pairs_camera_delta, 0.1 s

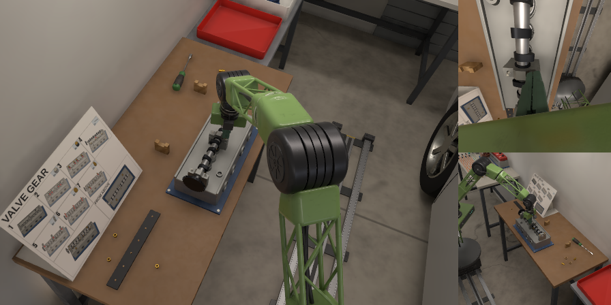R -12 -51 1348, -11 58 81, 99 11 5, 0. Base. Camera 1205, 11 -58 -81

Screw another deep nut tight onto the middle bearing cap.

position x=+1 y=+3 z=+4 rotation rx=-1.9 ry=+12.3 rz=+16.8 | base forward=+0 left=+0 turn_left=+0.0
